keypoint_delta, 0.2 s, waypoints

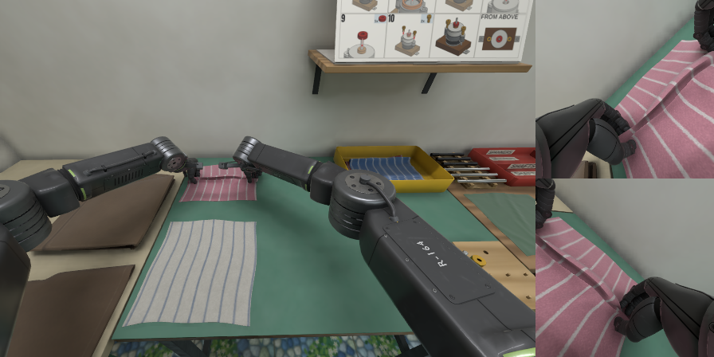R -61 463 543, 0 100 2, -1 -2 100, 14, tips 14 31 102, 18 59 105, 3 56 104, -10 56 102, -23 57 92. L -255 463 541, 0 100 2, 2 2 -100, 10, tips 14 -29 102, 17 -48 104, 3 -56 105, -10 -49 102, -23 -50 92. Base. Head 0 40. Camera 475, 0 65 76, 100 0 0

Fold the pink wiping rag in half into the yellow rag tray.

R500501500500500504500500495t500501500i500497499m500498499r500498500l499499500 L500502500499500505499500493t500498500i500503499m500504500r500503500l500502500 B500500500 E500500
